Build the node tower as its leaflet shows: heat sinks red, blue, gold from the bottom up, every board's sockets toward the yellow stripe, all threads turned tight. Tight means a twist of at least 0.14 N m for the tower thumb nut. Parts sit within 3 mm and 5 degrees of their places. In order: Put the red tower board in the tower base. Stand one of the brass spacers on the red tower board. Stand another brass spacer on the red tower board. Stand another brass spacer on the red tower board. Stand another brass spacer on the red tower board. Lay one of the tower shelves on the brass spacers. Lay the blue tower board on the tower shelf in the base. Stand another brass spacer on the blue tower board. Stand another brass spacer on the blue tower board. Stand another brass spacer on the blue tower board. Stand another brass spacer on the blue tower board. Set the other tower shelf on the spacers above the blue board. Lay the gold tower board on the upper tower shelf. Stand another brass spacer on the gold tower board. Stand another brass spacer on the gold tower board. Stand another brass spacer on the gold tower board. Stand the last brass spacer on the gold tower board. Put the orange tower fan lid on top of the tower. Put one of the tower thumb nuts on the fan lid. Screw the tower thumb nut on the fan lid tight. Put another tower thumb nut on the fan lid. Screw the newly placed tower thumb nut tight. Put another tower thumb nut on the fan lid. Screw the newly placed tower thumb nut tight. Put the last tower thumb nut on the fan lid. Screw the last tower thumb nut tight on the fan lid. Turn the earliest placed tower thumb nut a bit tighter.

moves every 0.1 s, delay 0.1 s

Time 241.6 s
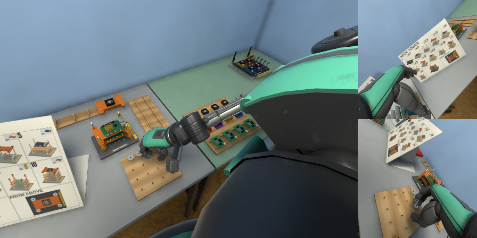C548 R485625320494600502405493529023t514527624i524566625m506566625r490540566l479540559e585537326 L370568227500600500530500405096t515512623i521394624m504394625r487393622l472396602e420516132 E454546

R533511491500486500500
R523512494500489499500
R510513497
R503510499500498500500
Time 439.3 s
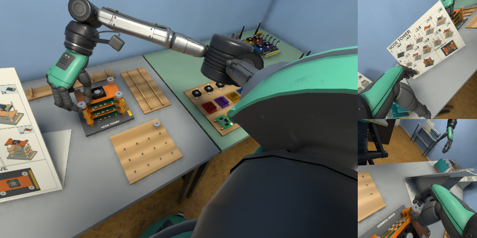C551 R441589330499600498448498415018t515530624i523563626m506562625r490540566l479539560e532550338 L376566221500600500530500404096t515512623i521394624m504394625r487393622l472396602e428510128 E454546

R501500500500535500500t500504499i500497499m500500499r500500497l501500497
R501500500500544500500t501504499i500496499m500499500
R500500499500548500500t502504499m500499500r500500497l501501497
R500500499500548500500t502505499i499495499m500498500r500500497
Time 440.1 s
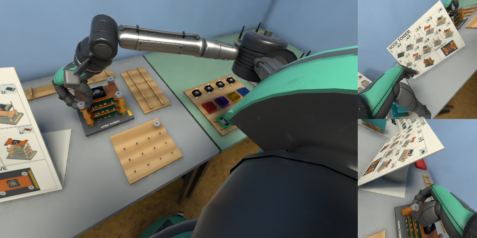C551 R441590330499600500402499522014t514532624i524561625m506561624r491540560l479540554e550548339 L376566221500600500530500404096t515512623i521394624m504394625r487393622l472396602e428510128 E454546

R499500499500550500500t504509498l500501498
R498500499501551500500t504508498m500498500e459511498
R498500499501550499500t504507498m500499500r500501499l500501499
R498500499500545499500i499496499
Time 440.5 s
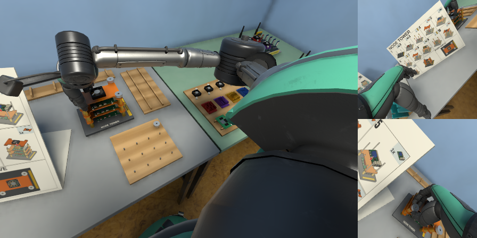C551 R441590330498600501442498581014t514531624i524561625m506560625r490541557l478541552e539551338 L376566221500600500530500404096t515512623i521394624m504394625r487393622l472396602e427510128 E454546

R498500499500536499500t505507498r500502499e462507492
R499500499500520499500t505507499r500501500
R499500499
Rl500500501
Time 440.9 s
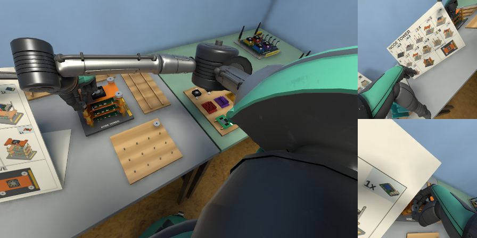C551 R441590330499600501480498598015t514531624i524561625m506561625r490542557l478542552e525554336 L376566221500600500530500404096t515512623i521394624m504394625r487393622l472396602e428510128 E454546

R499500499500500499500t505506499i499496499
R499500499500495499500t503504499i499498499m500499499
R499499500500482499500t500501500i500499500m500499500l500500499
R499498500500467499500t500499500i500501500m500501500
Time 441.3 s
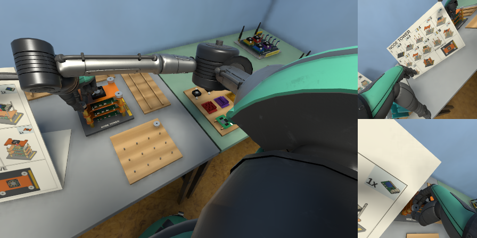C551 R440589330499600502474498597015t514531624i524561625m506561625r490542557l478542552e526554336 L376566221500600500530500404096t515512623i521394624m504394625r487393622l472396602e428510128 E454546

R500497500500457499500t500499500m500502500
R501496500500452499500t500498500i500503500m500502500e542486506
R501497501499450500500t500498500i500503500m500502500e540485504
R501498501499450500500t500496500i500505500m500504500r500500502l500500501
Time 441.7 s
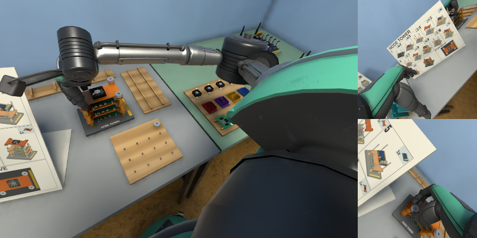C551 R440588330500600501422499562020t514528625i524563625m506563625r490542557l478542551e540550339 L376566221501600500530500404096t515512623i521394624m504394625r487393622l472396602e428510128 E454546

R501498502499450500500i500504500m500504500l500500503
R501498502499450500500t501498500i500503500r500498506l501499503
R500500501499450501500l501498506
R500501501499450501500m500501500r500500504
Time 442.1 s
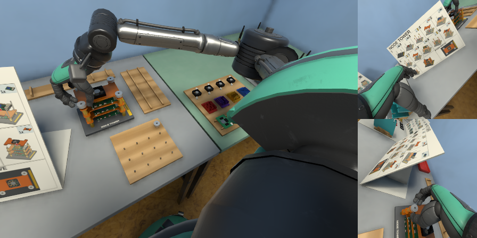C551 R441588330499600500400499494027t515525625i524568625m506567625r490541561l478541554e549546339 L376566221500600500530500404096t515512623i521394624m504394625r487393622l472396602e428510128 E454546

R500502501499449500500r500500502l500500503
R499502500499451500500r500500502l500500502
R499502500499456500500
R500502500499464500500r500500502e468500498
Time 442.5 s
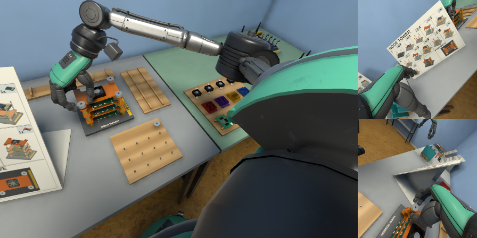C551 R441589330499600498429498430028t515525625i524568625m506568625r490541565l478540559e540549339 L376566221500600500530500404096t515512623i521394624m504394625r487393622l472396602e428510128 E454546

R500501499500480500500
hold
hold
R501499500500500500500
